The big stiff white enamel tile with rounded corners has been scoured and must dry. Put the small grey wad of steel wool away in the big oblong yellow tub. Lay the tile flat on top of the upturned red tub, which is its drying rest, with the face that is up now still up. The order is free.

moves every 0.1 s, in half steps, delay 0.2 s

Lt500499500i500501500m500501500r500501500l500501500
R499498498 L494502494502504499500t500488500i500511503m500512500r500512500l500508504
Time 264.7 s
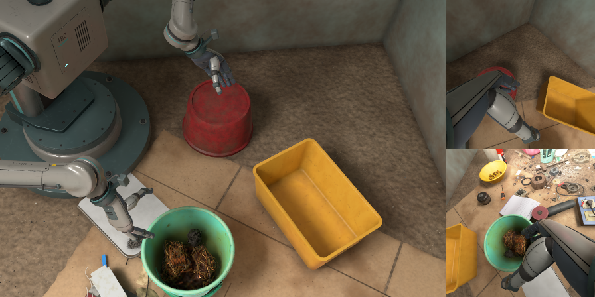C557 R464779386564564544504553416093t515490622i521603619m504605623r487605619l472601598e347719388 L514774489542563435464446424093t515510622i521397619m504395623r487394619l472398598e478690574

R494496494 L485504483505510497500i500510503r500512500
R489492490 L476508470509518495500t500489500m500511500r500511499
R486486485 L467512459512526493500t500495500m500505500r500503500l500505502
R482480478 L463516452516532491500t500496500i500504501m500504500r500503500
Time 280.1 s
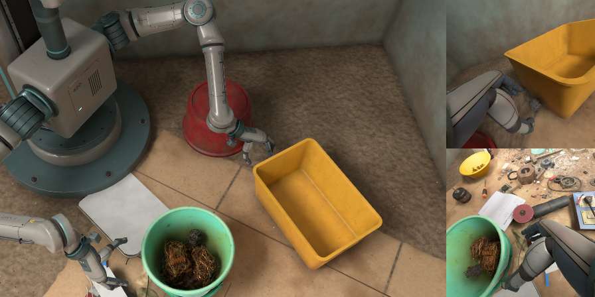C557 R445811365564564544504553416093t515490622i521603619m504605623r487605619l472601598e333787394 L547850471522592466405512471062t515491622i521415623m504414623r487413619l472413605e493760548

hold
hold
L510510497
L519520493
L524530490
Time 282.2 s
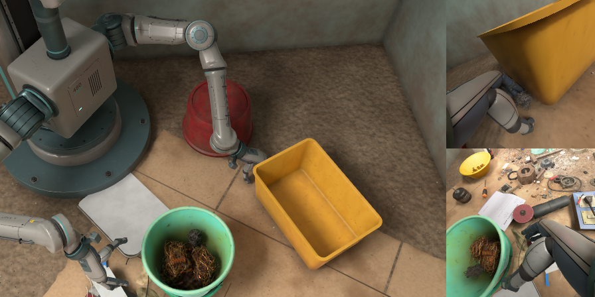C557 R445811365564564544504554416093t515490622i521603619m504605623r487605619l472601598e333787394 L547867462515595471403509479062t515491622i521415623m504414622r487413619l472413605e495769535

L463500489515518505500e499494494
L460502491515518505500e496484489
L460500491515518503500e495482487
L458500492514518501500
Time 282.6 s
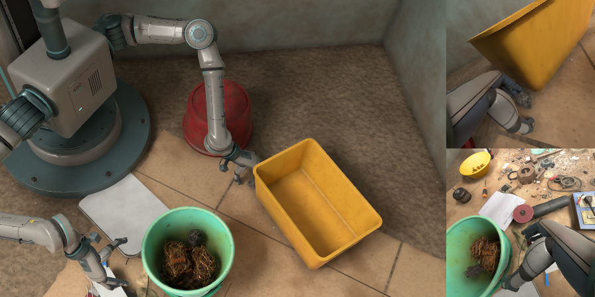C557 R445811365564564544504554416093t515490622i521603619m504605623r487605619l472601598e333787394 L538867460507598480400506493062t515491622i521414623m504414622r487413619l472413605e494767534

L458500495514518501500
L459500496513518502500
L459500496512518500500
L464500498511516498500
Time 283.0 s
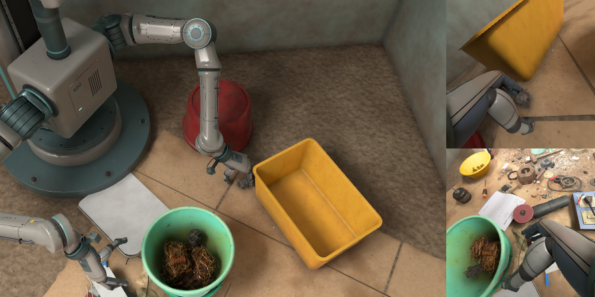C557 R445811365564564544504554416093t515490622i521603619m504605623r487605619l472601598e333787394 L529867459504599490400505508062t515491622i521414623m504414622r487413619l472413605e493763531

L471500498509512499500
L483500498504506500500
hold
hold
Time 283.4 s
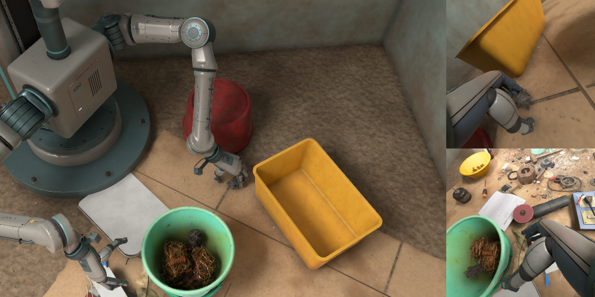C557 R445811365564564544504554416093t515490622i521603619m504605623r487605619l472601598e333787394 L522867458504600496402505519062t515491622i521414623m504414622r487413619l472413605e492761529

L500500500
L497500499
L487500498500494500500
L476500495500488500500
L466500494500486500500
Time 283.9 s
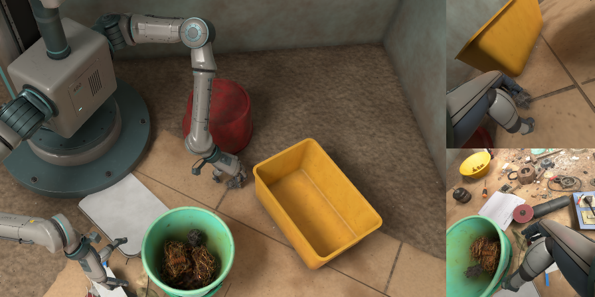C557 R445811365564564544504554416093t515490622i521603619m504605623r487605619l472601598e333787394 L521867458504600496402505518062t515491622i521414623m504414622r487413619l472413605e492761528

L460500491500486500500
L456500488500488500500
L456500488500490500500
L456502488500490500500
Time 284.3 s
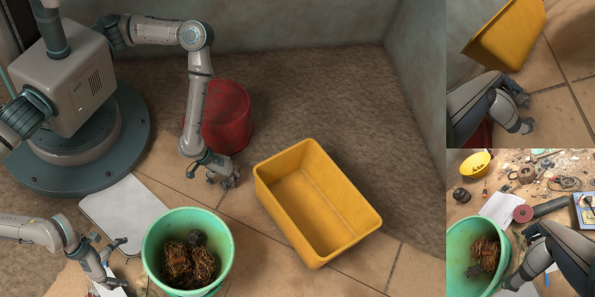C557 R445811365564564544504554416093t515490622i521603619m504605623r487605619l472601598e333787394 L513867456505600497400505508062t515491622i521414623m504414622r487413619l472413605e490760523

L456502488501492502500
L461500488501494502500
L469500490500496500500
L484500496
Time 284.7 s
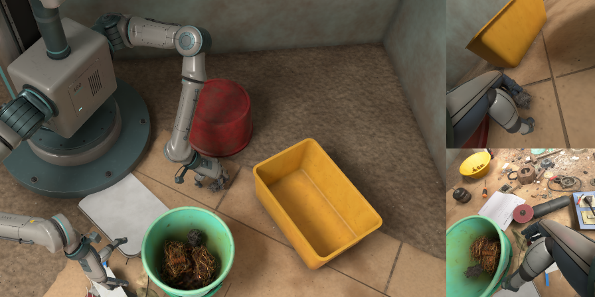C557 R445811365564564544504554416093t515490622i521603619m504605623r487605619l472601598e333787394 L504867454504600497400504501062t515491622i521414623m504414622r487413619l472413605e488760517

hold
hold
hold
L503498498500508500500t500502500i500497500m500498501r500498500l500498499
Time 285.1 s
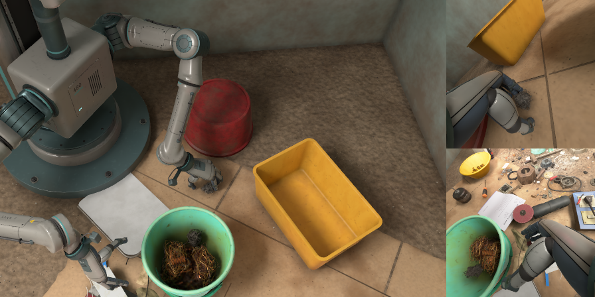C557 R445811365564564544504554416093t515490622i521603619m504605623r487605619l472601598e333787394 L500867453505600497400505500062t515491622i521414623m504414622r487413619l472413605e487760516

L506496499500518500500
L508494498500528500500t500502500m500498500
L508494498500534500500r500499500
L506494499500536500500
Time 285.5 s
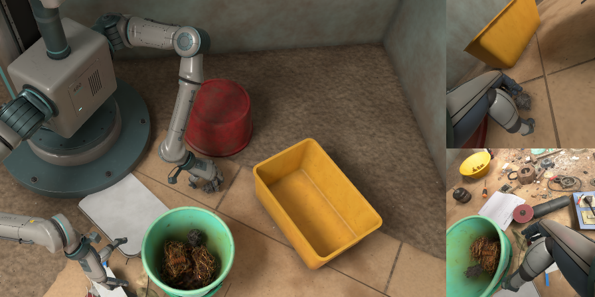C557 R445811365564564544504554416093t515490622i521603619m504605623r487605619l472601598e333787394 L502866453504600497401505513066t515493622i521412623m504412623r487412619l472411604e488759519

L504496500500536500500e511498535
L504498500500536500500
L500500500500536500500
L500500500500534500500
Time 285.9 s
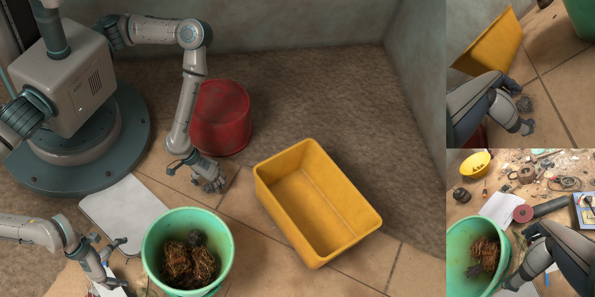C557 R445811365564564544504554416093t515490622i521603619m504605623r487605619l472601598e333787394 L503865452503600496408505539067t515493622i521412623m504411623r487411619l472411604e490758526

L500500500500534500500
L500500500498536501500
L500500500498536501500
L503500501501534502500
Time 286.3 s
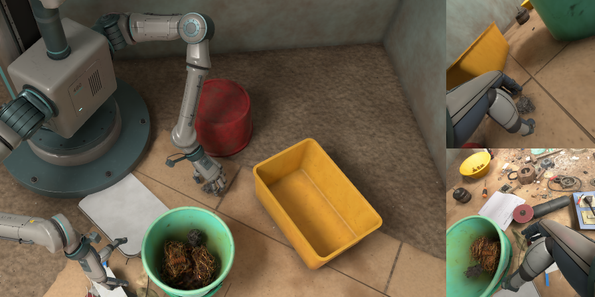C557 R445811365564564544504554416093t515490622i521603619m504605623r487605619l472601598e333787394 L503865452503600495422505562067t515493622i521412623m504411623r487411619l472411604e491757531

L503498501500534500500
L502498499500536500500
L500502500500536500500t500499500i500501500r500502500l500499500
L500504500498534501500t501492499i500503500m500502500l500502501
